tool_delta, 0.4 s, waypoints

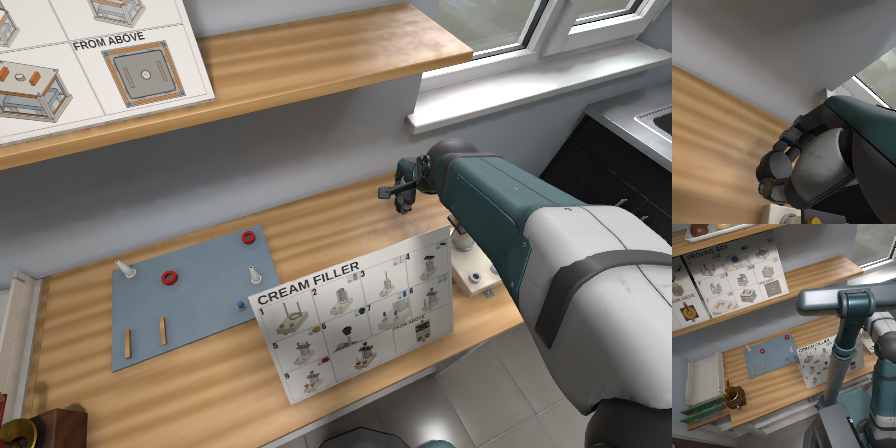R 141 508 427, 0 100 0, -2 0 100, 30, tips 15 23 124, 21 69 126, 4 69 125. Base. Head 72 54. Camera 787, 0 81 58, 100 0 0

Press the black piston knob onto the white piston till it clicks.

R500500500500500500485t502520495i500487496m500494498 B608498476 E499500
